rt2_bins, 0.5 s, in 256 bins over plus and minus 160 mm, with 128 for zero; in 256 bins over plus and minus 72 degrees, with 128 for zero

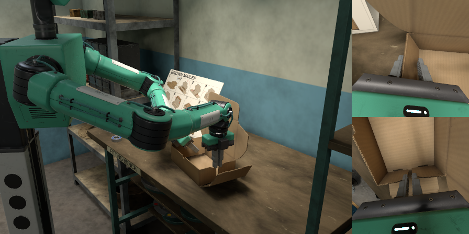R 654 -160 75, 0 -1 -100, 92 39 0, 9. L 591 55 45, 58 35 -73, 35 -92 -16, 34. Base. Camera 431 -1245 669, 6 94 -35, 100 -7 -1

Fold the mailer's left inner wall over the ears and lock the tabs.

0 128 128 128 128 128 128 229 126 135 128 130 129 128 239 128 128 128
